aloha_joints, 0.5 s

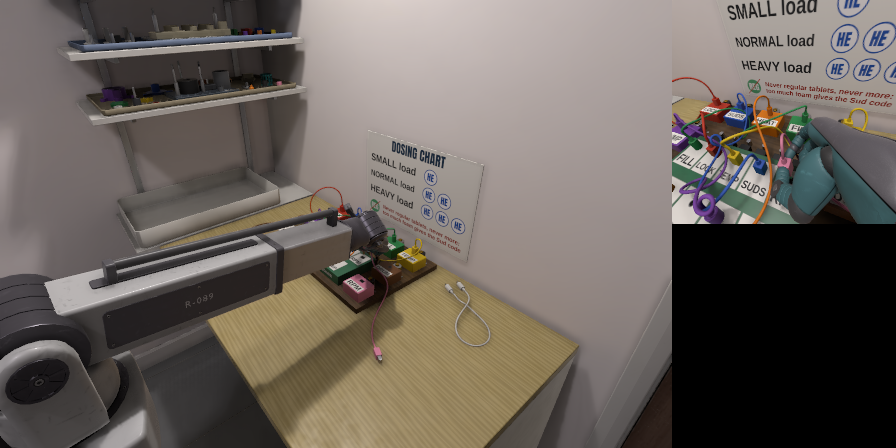R joints 1 80 166 37 -48 3, 791 114 82, -4 63 -78, 99 -10 -12, 0, tips 17 37 104, 19 59 103, 7 33 70, -8 29 64, -17 31 57. Torso joints 702. Base. Camera 99 -517 693, 60 63 -49, 72 -70 -3
[0.020, 1.401, 0.166, 0.653, -0.841, 0.045, 0.00, 0.017, 0.037, 0.104, 0.019, 0.059, 0.103, 0.007, 0.033, 0.070, -0.008, 0.029, 0.064, -0.017, 0.031, 0.057, 0.702, 0.000, 0.000, 0.000]

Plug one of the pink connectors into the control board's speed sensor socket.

[0.019, 1.393, 0.164, 0.642, -0.832, 0.058, 0.00, 0.023, 0.067, 0.076, 0.027, 0.031, 0.074, 0.007, 0.033, 0.069, -0.009, 0.029, 0.063, -0.017, 0.031, 0.057, 0.702, 0.000, 0.000, 0.000]
